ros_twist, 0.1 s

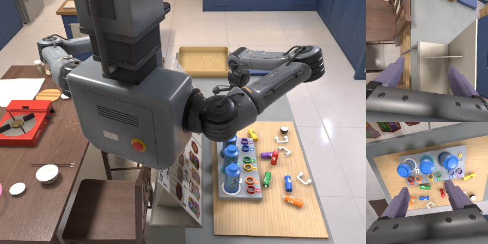R 447 -182 378, 0 0 -100, 92 40 0, 78. L 609 327 389, 52 -22 -83, 19 -91 36, 94. Base. Camera -638 -470 1304, 68 34 -65, 43 -90 -2

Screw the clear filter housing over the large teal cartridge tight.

right_twist: {linear: {x: -0.005, y: -0.006, z: -0.248}, angular: {x: 0.00, y: 0.00, z: 0.47}}
right_gripper: {position: 0.056}
left_twist: {linear: {x: 0.000, y: 0.000, z: 0.000}, angular: {x: 0.00, y: 0.00, z: 0.00}}
left_gripper: {position: 0.094}
cmd_vel: {linear: {x: 0.000, y: 0.000}, angular: {z: 0.00}}
